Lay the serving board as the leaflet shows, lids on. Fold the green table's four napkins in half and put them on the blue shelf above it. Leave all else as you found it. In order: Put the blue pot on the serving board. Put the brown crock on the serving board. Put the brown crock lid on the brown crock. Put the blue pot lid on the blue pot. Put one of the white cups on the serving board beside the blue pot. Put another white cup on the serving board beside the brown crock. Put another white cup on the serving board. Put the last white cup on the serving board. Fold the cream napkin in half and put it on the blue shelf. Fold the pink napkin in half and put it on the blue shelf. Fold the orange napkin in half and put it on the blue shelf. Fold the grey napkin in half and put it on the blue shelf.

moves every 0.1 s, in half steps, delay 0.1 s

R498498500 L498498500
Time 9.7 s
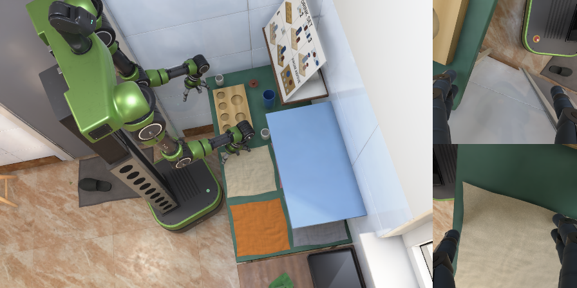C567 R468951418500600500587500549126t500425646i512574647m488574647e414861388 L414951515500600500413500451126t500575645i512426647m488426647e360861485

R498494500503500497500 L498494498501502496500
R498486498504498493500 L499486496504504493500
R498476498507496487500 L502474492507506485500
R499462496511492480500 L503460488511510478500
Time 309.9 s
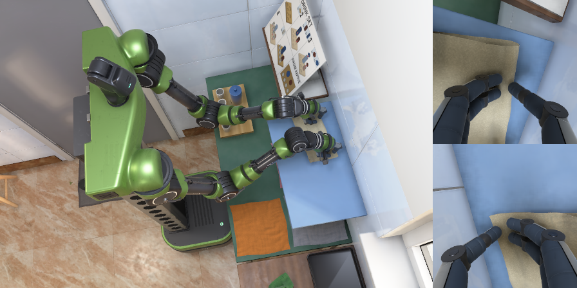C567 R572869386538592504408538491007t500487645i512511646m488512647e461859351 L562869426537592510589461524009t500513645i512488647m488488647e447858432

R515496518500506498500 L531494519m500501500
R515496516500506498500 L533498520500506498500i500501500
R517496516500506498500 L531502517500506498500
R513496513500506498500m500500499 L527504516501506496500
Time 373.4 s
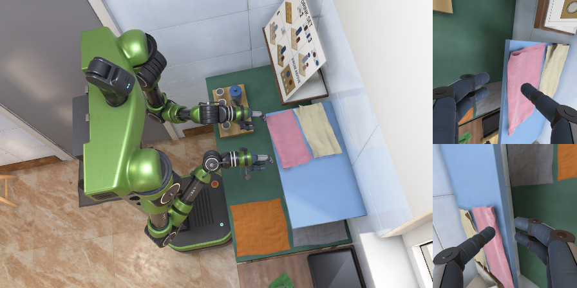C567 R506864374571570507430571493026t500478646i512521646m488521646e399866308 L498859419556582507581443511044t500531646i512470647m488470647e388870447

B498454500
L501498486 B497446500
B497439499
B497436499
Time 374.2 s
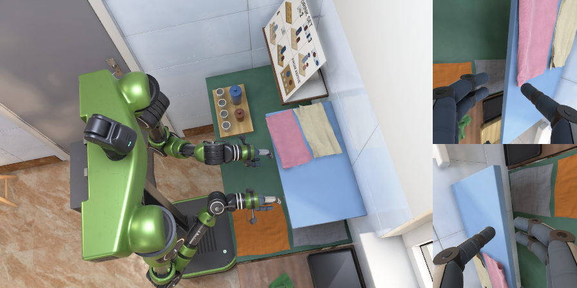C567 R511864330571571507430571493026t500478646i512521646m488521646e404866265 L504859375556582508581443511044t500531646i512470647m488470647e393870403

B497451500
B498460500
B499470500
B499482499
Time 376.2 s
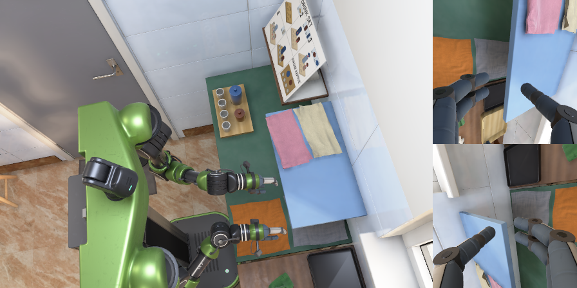C567 R514864305570571506429571494026t500478646i512521646m488521646e407866240 L506860349556582507582443511044t500531646i512470647m488470647e396870378

R477564501497498530500t500496500i500503500m500504500 L474578507498500518500t500502500i500498500m500498500
R471580502496498536500t500495500i500505500m500505500 L467598509497500524500
R467592501497498542500 L463614508496500526500t500502500i500498500m500498500
R467602501496496544500t500495500i500506500m500505500 L463622508496500528500
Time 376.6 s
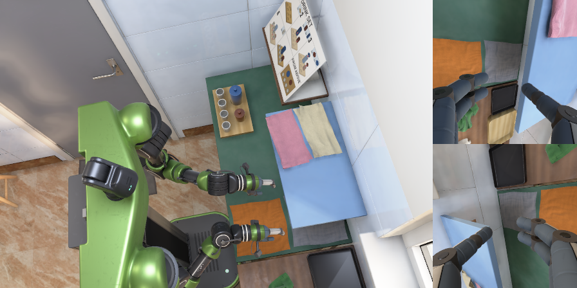C567 R511873305560580506421560492036t500473646i512525646m488526646e407866240 L503870350549587507586450511047t500533646i512469647m488469647e392869380

R467610501496496544500i500504500 L465628509497500530500
R471618500495498540500t500497500i500503500m500503500 L470630508497500530500
R473624502496498538500i500502500m500502500 L474632505495500530500
R475628501496498536500 L478632505496500528500
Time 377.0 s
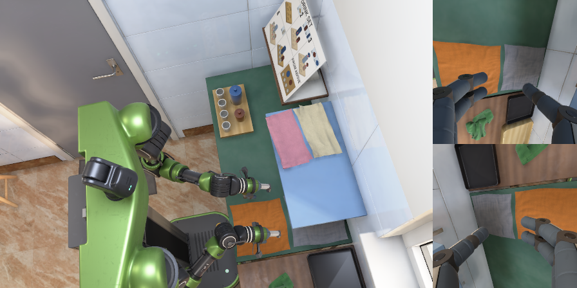C567 R505890305541591505409541490045t500468646i512531647m488531647e407866242 L498889351535593505593464512049t500534646i512468647m488468647e387867382

R476630499497498534500t500499500m500501500 L481632504496500528500
R478632499497498532500i500501500m500501500 L481632504496500528500
R478634499497498532500t500499500i500501500m500501500 L483632504496500528500
R479634502497498530500t500499500m500501500 L483634502496500528500
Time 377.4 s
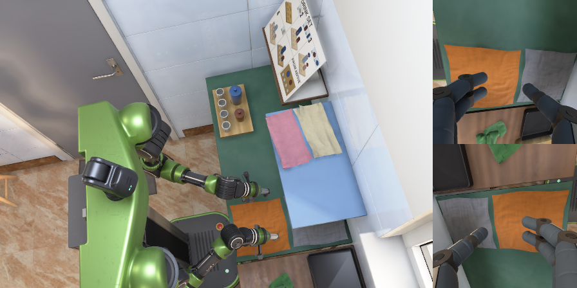C567 R501910305523597503403523488048t500467646i512532647m488532647e407867244 L494910352521598503597479513050t500534646i512468647m488468647e386867381

R482634500496500528500 L485634503496500526500
R484634500497500524500 L487632501497500522500
R488632499498500520500 L487632501498500518500
R490626500498500516500 L492624500499500514500
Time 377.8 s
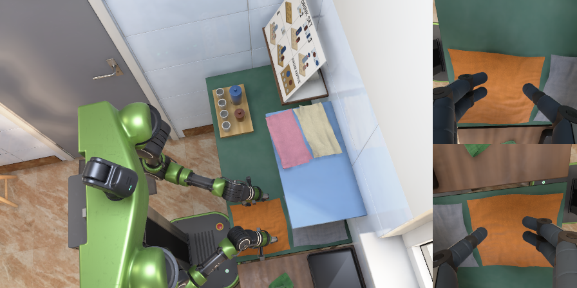C567 R498931305508600501401508487049t500466646i512532647m488532647e410868248 L492931353507600501599493513050t500534646i512468647m488468647e389868378

R492616498499500512500 L492616500498500510500
R494596499500500508500 L494594499499500506500
R496574499 L496574499499500504500
R496546499500500502500 L496546499
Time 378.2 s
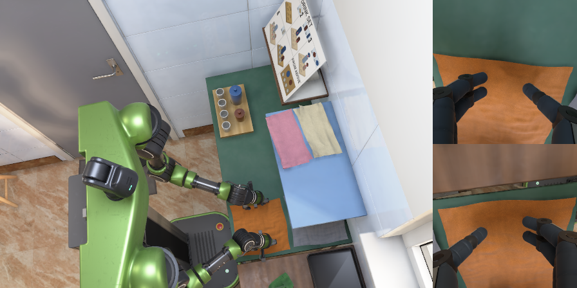C567 R497949305500600500401500487049t500466646i512533647m488532646e414869252 L491949353500600500599500513050t500534646i512468647m488468647e394869376

R498524500
hold
hold
hold
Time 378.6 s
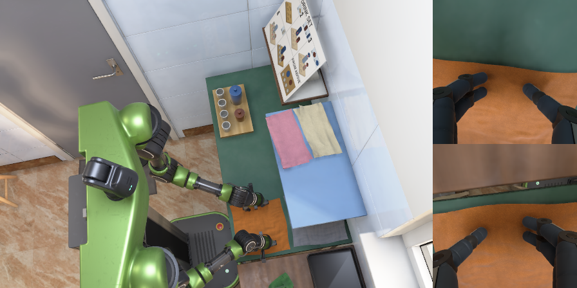C567 R497955305499600500401499487049t500466646i512533647m488532646e416870253 L490955352499600500599501513050t500534646i512468647m488468647e396870375

hold
R496502499 L500502500
R496508499 L502508500
R496514499 L504514501
R496518499 L504518501
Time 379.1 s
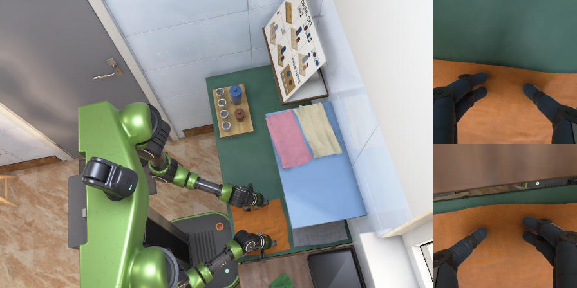C567 R497956305499600500401499487049t500466646i512533647m488532646e416870253 L491956352499600500599501513050t500534646i512468647m488468647e397870375

R498516500 L502518500
R498514500 L500514500
R498512500 L498512500t500501500
L498510500
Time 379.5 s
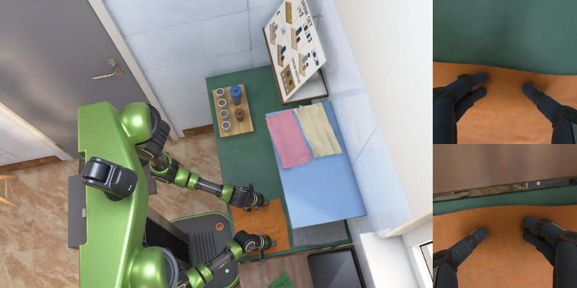C567 R497958305500600500401500487049t500466645i512533646m488533646e416870254 L491957353500600500599500513049t500533645i512467647m488467647e398870375

R498510500t500499500 L498508500
R498508500 Lt500502500
R498506500 L498506500m500499500
Ri500501501m500501501
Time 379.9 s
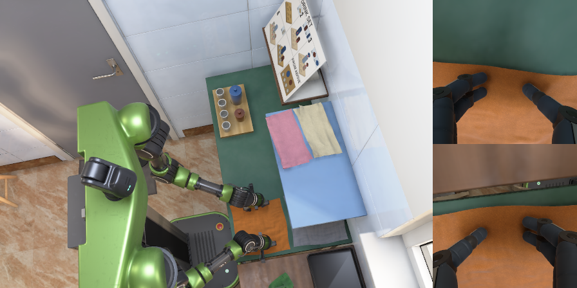C567 R497958305500600500401500487049t500466645i512532646m488532646e416870254 L491958353499600500599501513049t500533645i512467647m488467647e398870375

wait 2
Rm500502501 Lt500502501
hold
Ri500502501
R498506500
Rt500499501
hold
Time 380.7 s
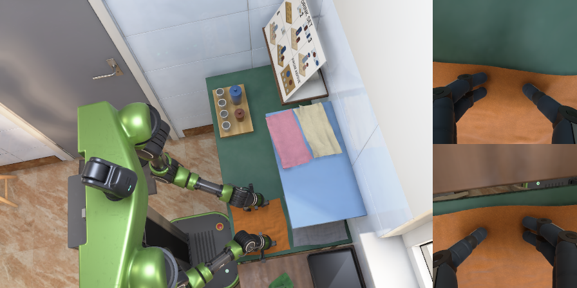C567 R497958305499600500401499487049t500467646i512533647m488533647e416870254 L491957353500600500599500513049t500533645i512467647m488467646e398870375

Lt500503501i500499500
R498506500t500501500i500499500m500499500 Lt500498500i500502500m500501500
Lt500494499i500505499m500505499
Lt500490498i500508499m500507499
Lm500507499
Rt500504499i500497499m500497499 L498506500t500487497i500511498m500509499
Rt500511497i500492498m500492498 Lt500492498i500510499m500506499
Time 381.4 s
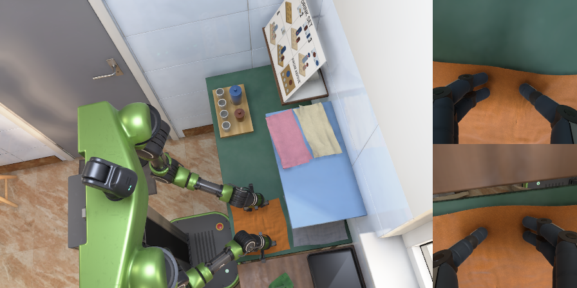C567 R497958305499600500401499487049t500467646i512533647m488533647e416870254 L491958353499600500599501513039t500526644i512469646m488473646e398870375

Rt500517495i500487497m500487497 Lt500497500i500508500m500503500
Rt500517495i500486497m500486497 L502506500t500501501
Rt500513497i500486498m500488498 Lt500503502i500506500m500499501
R502504500t500489504i500505502m500507502 L502506500t500505502i500504500m500497501
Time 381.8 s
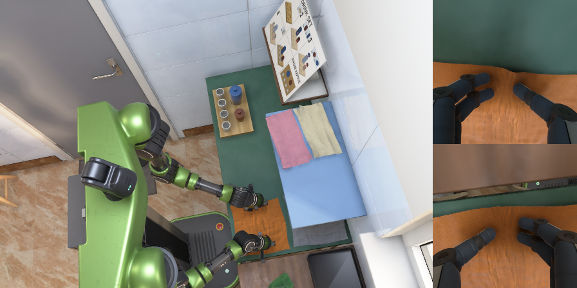C567 R496958305499600500401499487024t500481641i512524644m488522644e416870254 L491958352499600500599501513029t500520643i512471646m488478645e398870375

R500500500m500510503 L500500500500500500500t500508502i500502501m500495501
Ri500512503m500511503 Lt500509502i500501501m500494501
Rt500490502i500510502m500509502 Lt500509502
Rt500492502i500508502m500508502 Lt500508501
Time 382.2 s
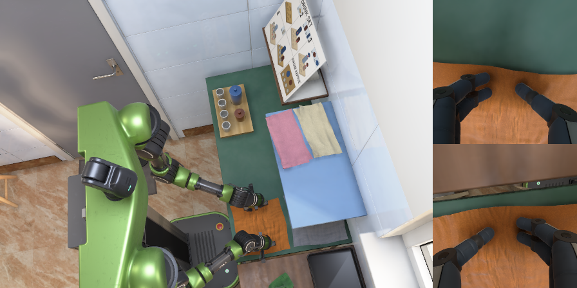C567 R497958305499600500401499487032t500475644i512525646m488524646e416870254 L491958352498600500599502513035t500524645i512471647m488474646e398870375

Ri500508502 Lt500508501m500499500
Rt500494502m500507502 Lt500508501
Rm500506501 Lt500507501
Rt500495501 Lt500507501
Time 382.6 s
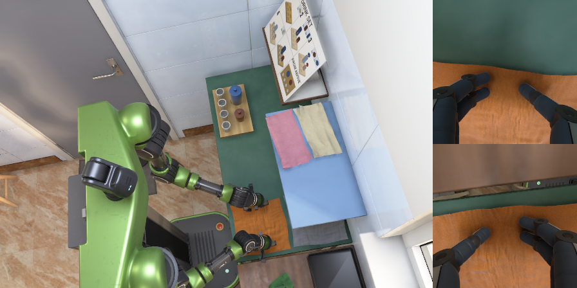C567 R497958305500600500401500487041t500471646i512529647m488528647e416870254 L491957352498600500599501513040t500529645i512471647m488471647e398870375

Ri500505501m500504500 L500504500t500499500i500503499m500502499
R497508497t500496500i500504501 L502506500t500493499i500506499m500506499
R497510497m500502500 L502508500t500487497i500510498m500510498
Rt500497500 L498508500500500500500t500486497i500510498m500510498
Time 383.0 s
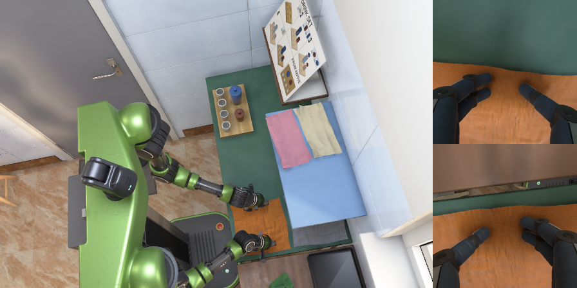C567 R497958305500600500401500487043t500470646i512530647m488531647e416870254 L491958353499600500599501513035t500527645i512475646m488475646e398870375

Rt500503500i500499500m500498500 L496508499t500491498i500506499m500506499
Rt500508498i500494499m500494499 L498508500t500498500m500502500
Rt500516495i500488497m500488497 Lt500502501i500503500m500499501
Rt500525491i500481495m500481495 Lt500505502i500500501m500497501
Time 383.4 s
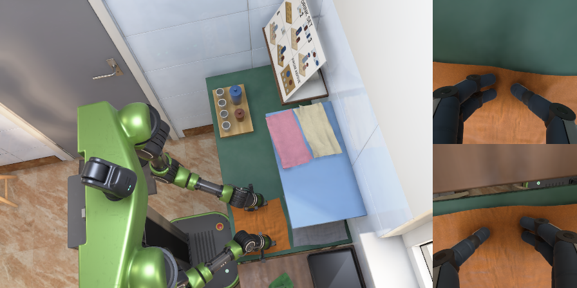C567 R496958305499600500401499487039t500473645i512528646m488530646e416870254 L491958352499600501599501513019t500517643i512479645m488482645e398870375

Rt500521492i500480495m500481495 L500508500t500509503i500496502m500494502
R504506501t500489504i500503502m500504502 Lt500510503i500495502m500493502
R502500500500500500500 L502500500t500511503i500495502m500492502
Ri500516505 Lt500512503i500495502m500492502
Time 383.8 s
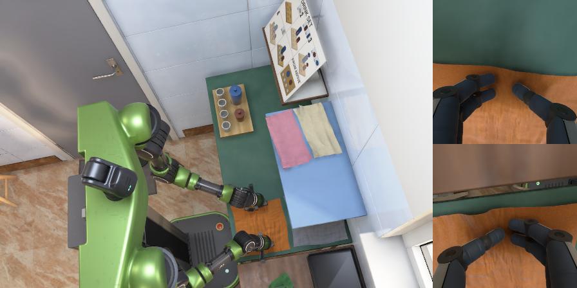C567 R497959305499600500401499487013t500486641i512515643m488516643e416870254 L491958352499600501599501513023t500519643i512478645m488480645e398870375

Rt500489503i500514503m500511503 Lt500512503i500494502m500492502
Rt500493502i500513503m500509503 Lt500510502m500493501
Rt500492502i500513502m500509502 L498504500t500510502i500495501m500495501
Rt500492502i500512502m500509502
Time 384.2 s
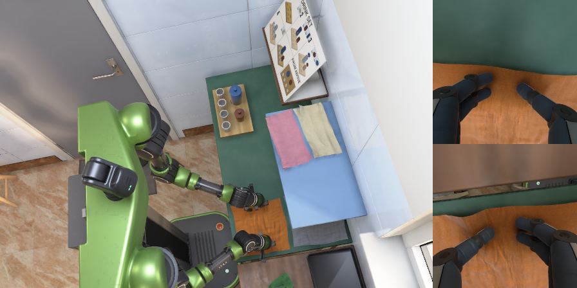C567 R497958305499600500401499487029t500477644i512524646m488523646e417870254 L491957352499600500599501513035t500526645i512475647m488473647e398870375

R497506497t500491502i500511502m500509502
Lt500507501m500499500
Rt500490502m500509502
Rt500490502i500510502 Li500498500m500500501
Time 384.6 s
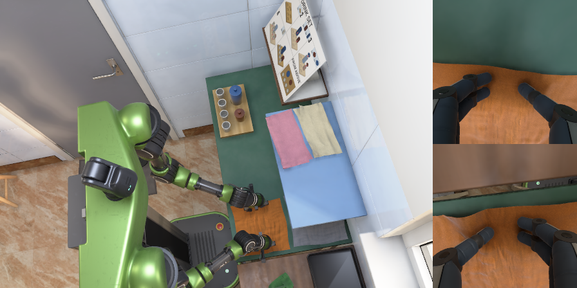C567 R497958305499600500401499487033t500476645i512527646m488525646e416870254 L491957352499600500599501513038t500528646i512473647m488472647e398870375

Rt500490502i500508502 Lt500506501m500501500
Rt500494501i500503501m500504501 Lt500502501i500501500m500502500
R498504498t500495501i500501501m500502501 L500502500t500496499i500504499m500503499
R498498498t500493501i500502501m500504501 L500498500t500493498i500507498m500505498
R500494498500502500500t500492501 L500494502500498502500t500495499i500504499m500504499
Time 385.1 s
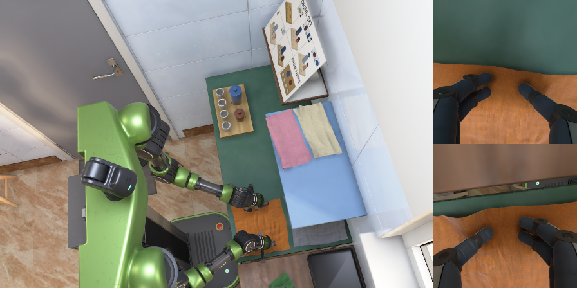C567 R496958305499600500401499487035t500475645i512528647m488526647e416870254 L491957352499600500599501513036t500527645i512475646m488474647e398870375

R503490497500506500500t500490501i500504501m500507501 L500490502500496500500t500501500i500498500m500499500
R505490495500508500500t500491500i500504500m500504500 L502490502500494500500t500507501i500493501m500495501
R505490495500512500500t500497499m500502499 L500492502500492500500t500506501i500495501m500496501
R505492495500514500500i500502499m500501499 L501496504500492500500t500508501i500493501m500493501
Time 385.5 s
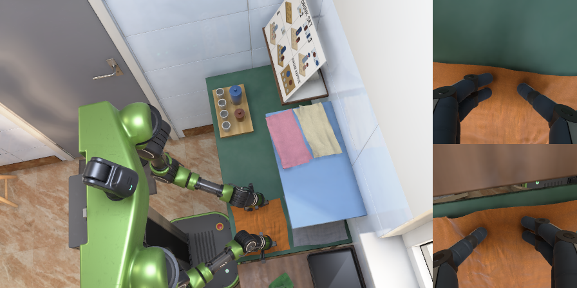C567 R497957304499600500401499490049t500465646i512531647m488532647e416870254 L491956353499600500599501515037t500527645i512474646m488474646e398870375

R505496495500514500500t500499500i500503499m500503499 L501498504500490500500t500504500i500496500m500496500
R507498495500514500500 L501498504500490500500t500506500i500493500m500493500
R505500495500512500500 L500500502500492500500
R505500497 L498500502500494500500
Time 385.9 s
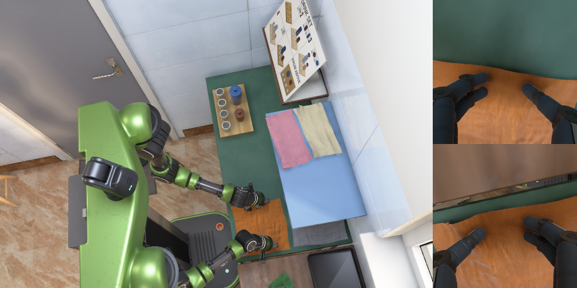C567 R498956303498600500400498497053t500464646i512534647m488534646e417870254 L492956353499600500598501520049t500534645i512467647m488468647e398870375

R500500498500506500500 L498502500
Lt500501500
R498500500
hold
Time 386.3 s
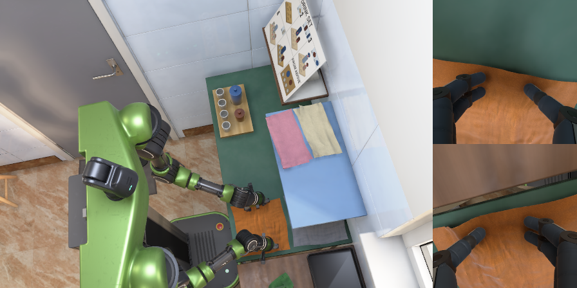C567 R499956303498600500400498501054t500464646i512535646m488535646e417870255 L492956353499600500598501522054t500536645i512465647m488465647e398870375

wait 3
R500500500
hold
hold
R498500500
hold
hold
R500502500
R504504501 L500502500
R508508502 L500506500
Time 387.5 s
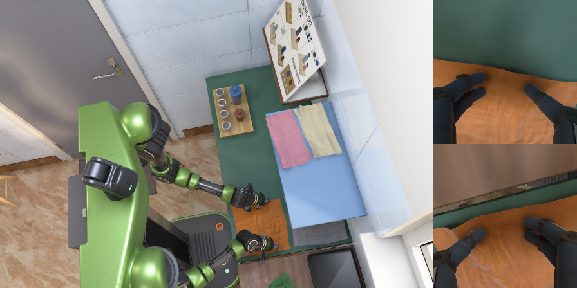C567 R499957303498600500400498501054t500464646i512535646m488535646e417870255 L492956353499600500598501522054t500536645i512465647m488465647e398870375

R506512501 L502512500
R504514501 L500514502
R500512500 L498514502
R498512500
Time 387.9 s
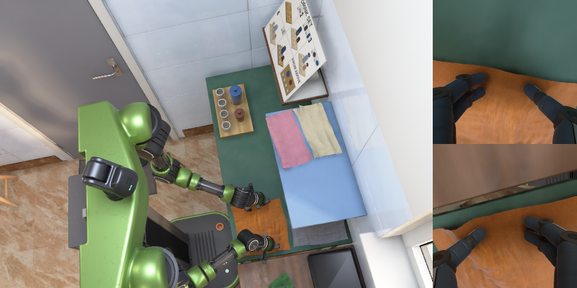C567 R500958304499600500400499501053t500465645i512535646m488535646e419870256 L492958353499600500598501522053t500535645i512465647m488465647e399870374

R498508500
L498508500
R498506500
Rm500501501 L498506500t500501501
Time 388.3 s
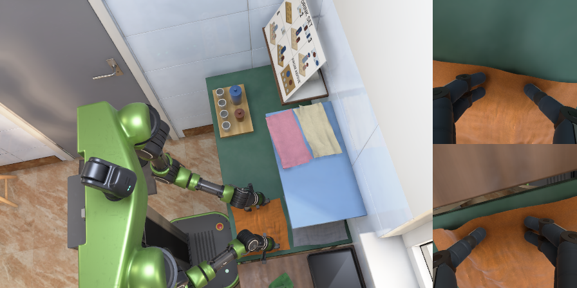C567 R500958304499600500400499501053t500465645i512535646m488535646e419870256 L492958353499600500598501522053t500536645i512465646m488465646e399870374

Ri500500501
Lt500502501
Rt500498501
R498506500
hold
Ri500501500
Rt500497500
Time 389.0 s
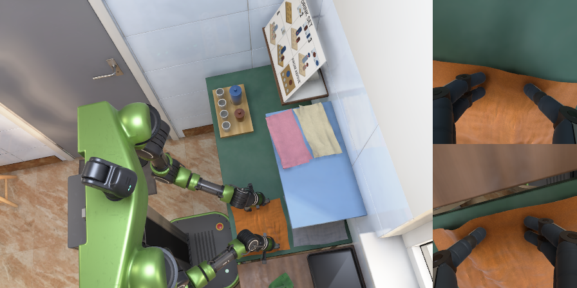C567 R500958304499600500400499501053t500464645i512535647m488534647e419870256 L492957353499600500598500522053t500535646i512465646m488465647e399870375

Lt500503501
Rt500499500i500499500m500499500 Lt500498500i500501500m500501500
Rt500500501 Lt500494499i500504500m500504500
R498504500t500501500i500499500 Lt500490498i500507499m500507499
Rm500499500
R498506500t500503500i500498500m500497500 Lt500488497i500511498m500511498
Rt500510498i500492499m500492499 Lt500492499i500508499
Rt500517496i500487498m500487498 Lt500496500i500505500m500508500
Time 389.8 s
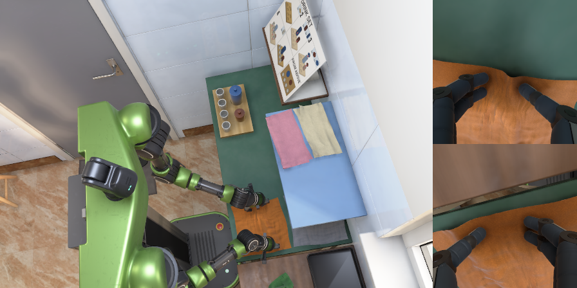C567 R500958304499600500400499501052t500465645i512534647m488534647e419870256 L492958353499600500598501522040t500527644i512471646m488468646e399870374

Rt500519495i500486497m500485497 L502504502t500501501
Rt500512497i500487498m500486498 Lt500502501i500500501m500506500
Rt500504500i500493499m500491499 Lt500504501i500498501m500504500
R500504498t500499502i500498501m500495500 L502506502t500507502i500496501m500501501
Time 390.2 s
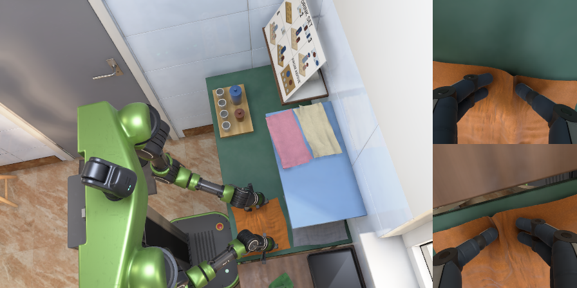C567 R500958303498600500400498501023t500483641i512522644m488524645e419870256 L491958353498600500598502522034t500523644i512475646m488469646e399870374

Rt500497503m500498501 Lt500508502i500495501m500500501
Rt500497502i500501501m500499501 Lt500508502i500495501
R500506500t500497502 L500506502t500508501i500495500
Ri500501501 Lt500509501i500495500m500501500
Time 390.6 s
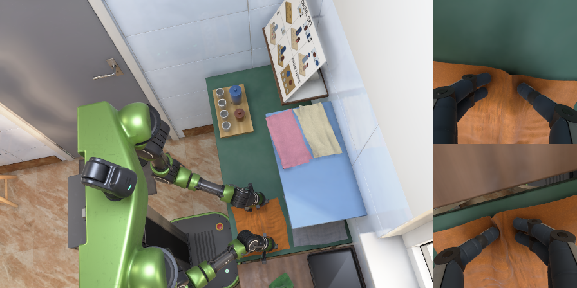C567 R500958303498600500400498501020t500483643i512519645m488521645e419870256 L492958353498600500598502522039t500527645i512472646m488469647e399870374

Rt500496502i500502501m500500501 Lt500509501i500495501
Lt500506501i500498501m500503500
R500506500t500492502i500505501m500503501 Lt500499500i500501500
Rt500489502i500508501m500506501 Lt500491498i500506499m500507499
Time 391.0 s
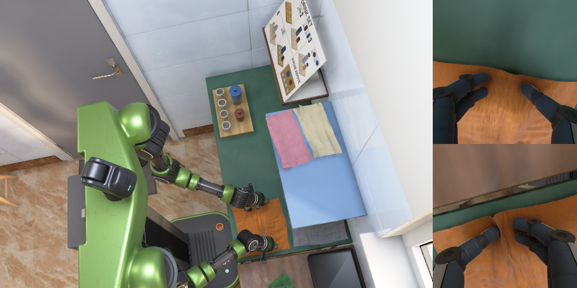C567 R500958303498600500400498501020t500483644i512519645m488521646e419870256 L492958353499600500598501522045t500531645i512469646m488469646e399870374

R500504500t500487502i500509501m500508501 L500506500t500485497i500511498m500511498
Rt500487502i500509501m500509501 Lt500484496i500512497m500513497
Rt500487502i500508501m500508501 Lt500491498i500510498m500511498
Rt500487502i500507501m500507501 Lt500498500i500504500m500508499
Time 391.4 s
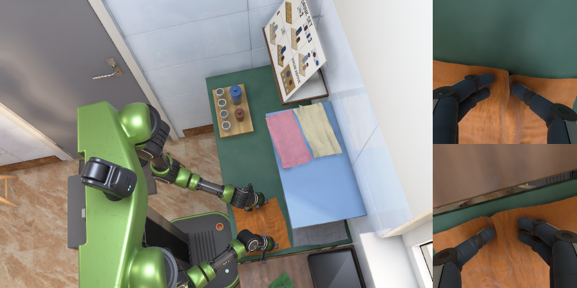C567 R500958304499600500400499501033t500476644i512527646m488526646e419870256 L491958353498600500598502522024t500517642i512479644m488474645e399870374

Rt500488502m500506501 Lt500502502i500500501m500505500
R498506498t500489502 L502504500t500504502i500499502m500503501
Rt500490502i500503501 Lt500504502i500498501m500502501
Rt500490502 Li500498501
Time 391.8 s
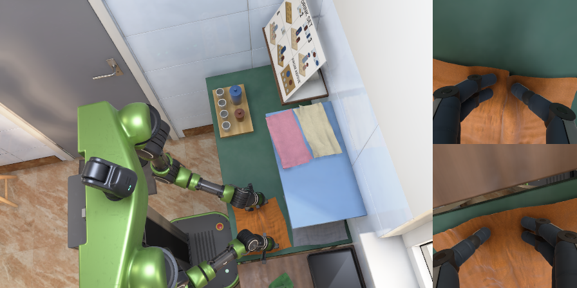C567 R500958304499600500400499501043t500471645i512531646m488531647e419870256 L492958353498600500598502522023t500518643i512480645m488477645e399870374

Rt500494501 L500506502m500501501
Rt500502500i500498500m500497500 Lt500503501i500498501
Rt500507499i500494499m500493499 Li500497501
R500506498t500509498i500493498m500492498
Lt500503501
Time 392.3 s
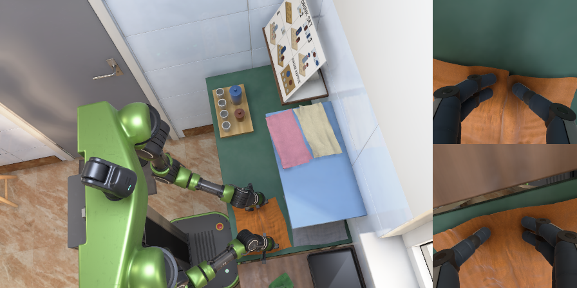C567 R500958304499600500400499501042t500472645i512531647m488531647e419870256 L492958353498600500598502522024t500519644i512480645m488476646e399870374

Rt500509498i500493499m500494499 L500506500m500500501
Rt500505499i500497500m500497500 Lt500506502i500496501m500499501
R496506499t500502501i500499501m500499501 L500504500t500508502i500494501m500497501
Lt500509501i500494501
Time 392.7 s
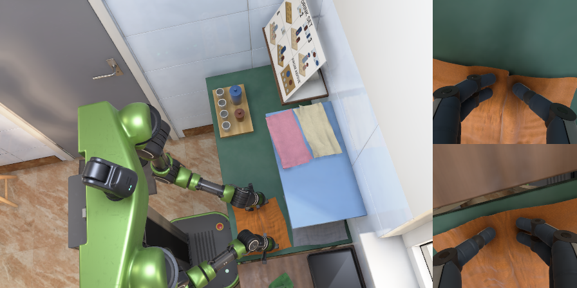C567 R500958303499600500400499501027t500479643i512523645m488523645e419870256 L492958353498600500598502522025t500520644i512479646m488476646e399870374

Rt500499501 Lt500510501i500494501m500496501
Lt500510501i500494501m500496501
Rt500498501 Lt500508501m500495501
Ri500501501m500501501 Lt500507501i500495501
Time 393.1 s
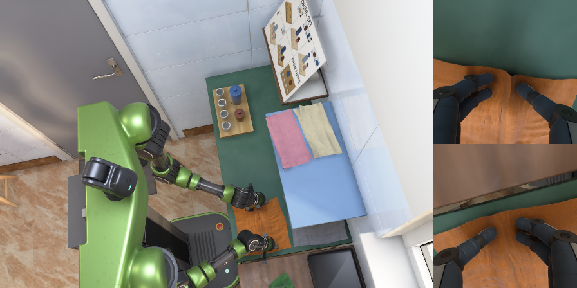C567 R500958303499600500400499501026t500480644i512523646m488523646e419870256 L492958353499600500598501522034t500526645i512475646m488475646e399870374

Lt500500501i500500501m500500501
Rt500496501i500502501m500502501 L496506501t500494499i500504499m500504499
R496506499t500494502i500503501m500503501 Lt500489497i500508498m500508498
Rm500504501 Lt500487497i500510498m500509498
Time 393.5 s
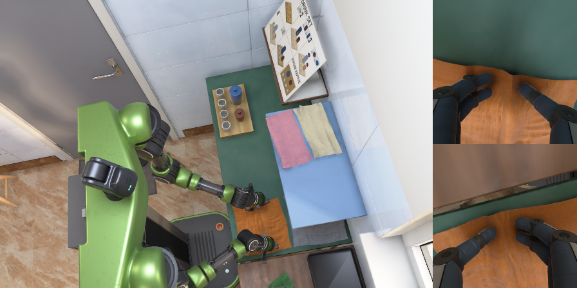C567 R500958303499600500400499501026t500479644i512523646m488522646e419870256 L492958353499600500598501522035t500527645i512475646m488475646e399870374

Rt500493502i500504501 L498506500t500492498i500507499m500507499
Rt500492502m500505501 Lt500498500i500503500m500504500
R498506500t500491502i500504501m500505501 Lt500502502
Rt500490502i500504501m500505501 Lt500503502i500499501m500503501
Rt500489502i500505501m500505501 L502506500t500503502m500502501
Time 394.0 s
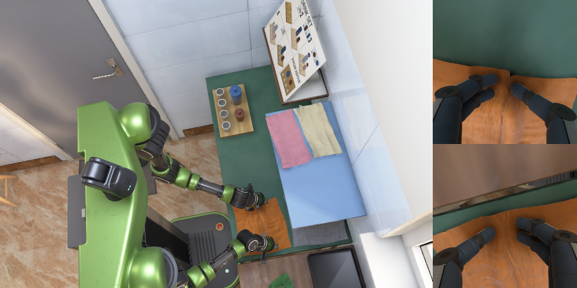C567 R500958303499600500400499501030t500477645i512524646m488524646e419870256 L491958353498600500598502522021t500518643i512482645m488479645e399870374

Rt500489502 Li500499501
Lt500503501
Rt500490502
R500506498i500503501 Li500498501
hold
Rt500490502 Lt500504501
hold
Lm500501501
Rt500499500i500499500m500499500 L502506500
Rt500506499i500495499m500494499
R500506498t500511497i500491498m500491498 Lt500503501i500497501m500500501
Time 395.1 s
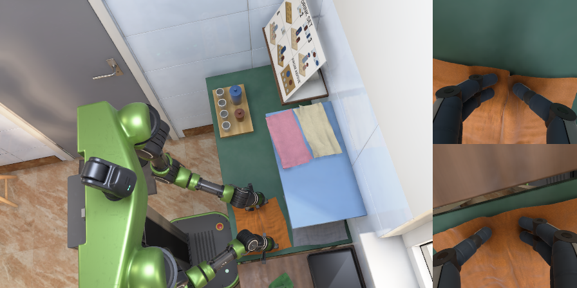C567 R500958304499600500400499501037t500473645i512527647m488528647e419870256 L491958353498600500598502522023t500520644i512481646m488478646e399870374

Rt500512496i500490497m500490497 L500504500
Rt500516495i500488497m500489497
Rt500508498i500492499m500493499 Li500497501
Rt500501501i500496500m500498500 Lt500503502
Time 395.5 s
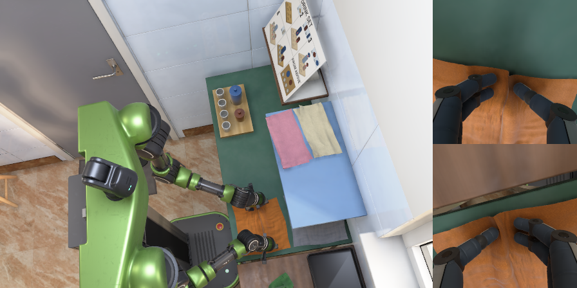C567 R500958303498600500400498501017t500485642i512519645m488518644e419870256 L492958353498600500598502522025t500521645i512480646m488477646e399870374

R500502500i500499501m500500501
R500504500t500496502i500500501m500501501 Li500497501m500502501
R500506500t500497502i500501501m500502501 Lt500504501m500502500
Rt500497502m500502501
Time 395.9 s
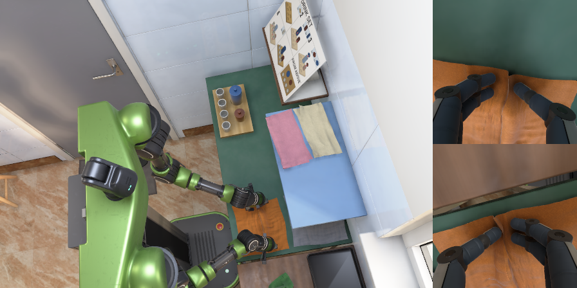C567 R500958303498600500400498501013t500486643i512516645m488515645e419870256 L492957353499600500598501522026t500521646i512478647m488478647e399870374

Rt500496502i500502501m500503501 L500504500t500504501
R500504500 Lt500502501i500500501m500503500
Rt500494502i500503501m500504501 L500506500m500504500
Rt500492502i500505501m500505501
Rt500491503i500505502m500506502 Li500501500m500504499
Rt500490503i500506502m500506502 L500506500m500504499
Rt500490503i500506502 L500504500m500504499
